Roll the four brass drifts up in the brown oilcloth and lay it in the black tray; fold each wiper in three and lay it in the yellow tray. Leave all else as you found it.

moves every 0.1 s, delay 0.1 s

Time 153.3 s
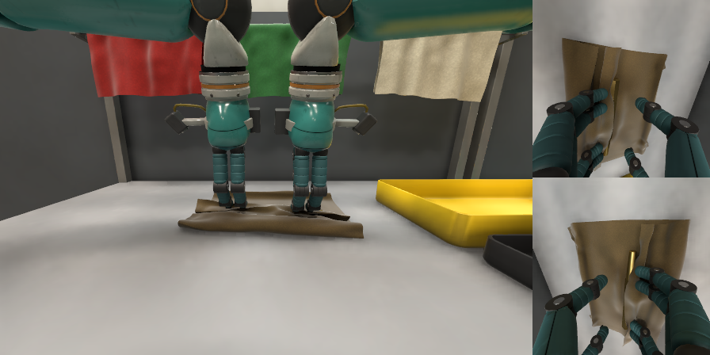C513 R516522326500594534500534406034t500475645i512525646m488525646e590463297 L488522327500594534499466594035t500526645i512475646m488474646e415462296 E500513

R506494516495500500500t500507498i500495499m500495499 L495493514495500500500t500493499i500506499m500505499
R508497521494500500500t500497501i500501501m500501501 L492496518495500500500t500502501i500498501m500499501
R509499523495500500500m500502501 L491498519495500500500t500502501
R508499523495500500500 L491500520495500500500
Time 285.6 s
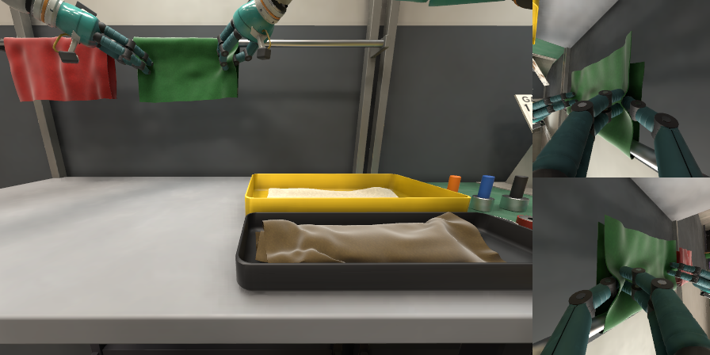C512 R479451382436539566428500431000t500495647i512505648m488505648e571455300 L425453382566539564430500572000t500509647i512497648m488497648e381457275 E500513

R500496482499500499500t500523487i500483491m500481490 L500496482500500501500t500477488i500518491m500517491
R500496474 L500494475499500501500
R501495470499500499500 L501494471499500501500e484490475
R502497469498500499500 L501496469499500501500e485488473
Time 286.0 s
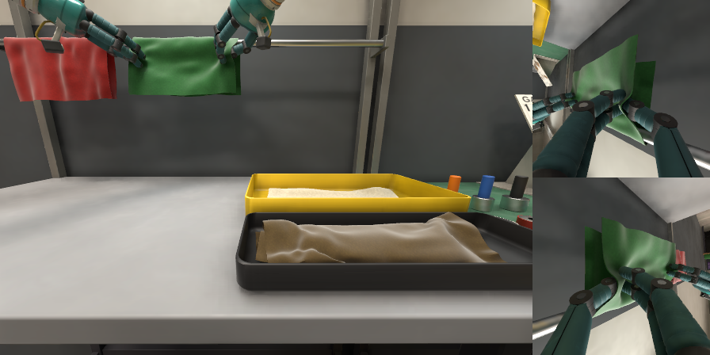C512 R479450374436540566428500431000t500496647i512505647m488504648e574454299 L425452374565541564430500571000t500508646i512498647m488498647e377456269 E500513

R502497469498500499500 L502497469498501501500
R503500468498499499500e513493496 L502499469498501501500
R504500469499499498500 L503499469499501501500
R505501469499499498500 L505499469499501501500
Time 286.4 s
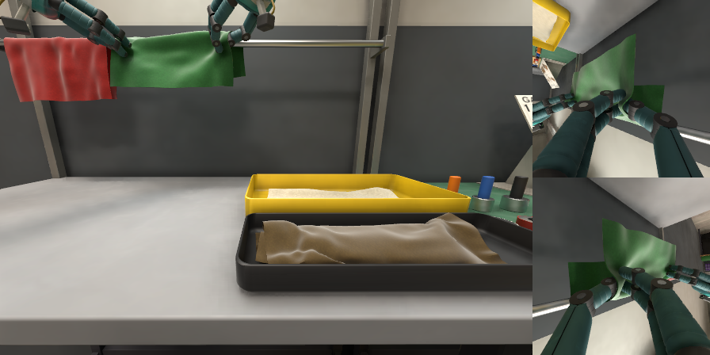C512 R480449360437542565428500431000t500496647i512505647m488504648e580452297 L425451360565543563430500572000t500507646i512498647m488498647e370451257 E500513

R506501469 L507500470499501501500
R508502470498499499500 L509500470499501501500
R510502471 L510500471498501501500
R511503471498499498500e516495493 L512499472498501502500
